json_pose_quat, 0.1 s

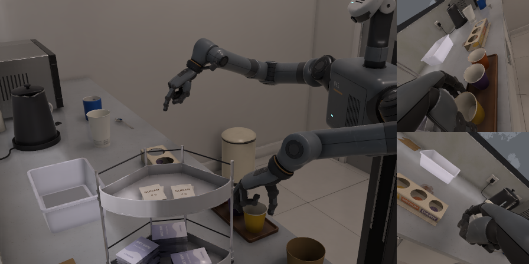R 610 -312 162, 1 0 -100, 99 17 2, 0, tips 36 77 94, 30 110 120, 6 40 64, -13 38 59. L 498 262 69, 0 0 -100, -86 50 0, 61, tips 17 -8 124, 27 -87 125, 6 -85 125, -13 -40 66. Base. Camera 797 1165 688, -15 -91 -39, -98 18 -2
{"right": {"position": [0.610, -0.312, 0.162], "rotation": [0.005, 0.644, 0.765, 0.006], "gripper": 0.000, "thumb": [0.036, 0.077, 0.094], "index": [0.030, 0.110, 0.120], "middle": [0.006, 0.040, 0.064], "ring": [-0.013, 0.038, 0.059]}, "left": {"position": [0.498, 0.262, 0.069], "rotation": [0.001, 0.499, -0.867, -0.001], "gripper": 0.061, "thumb": [0.017, -0.008, 0.124], "index": [0.027, -0.087, 0.125], "middle": [0.006, -0.085, 0.125], "ring": [-0.013, -0.040, 0.066]}, "base": [0.000, 0.000, 0.000]}

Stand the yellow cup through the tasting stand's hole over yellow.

{"right": {"thumb": [0.036, 0.078, 0.094], "index": [0.029, 0.110, 0.120], "middle": [0.006, 0.041, 0.064], "ring": [-0.013, 0.038, 0.060]}, "left": {"position": [0.498, 0.262, 0.068], "gripper": 0.057, "thumb": [0.017, -0.010, 0.124], "index": [0.027, -0.084, 0.125], "middle": [0.006, -0.083, 0.125], "ring": [-0.013, -0.040, 0.067]}}
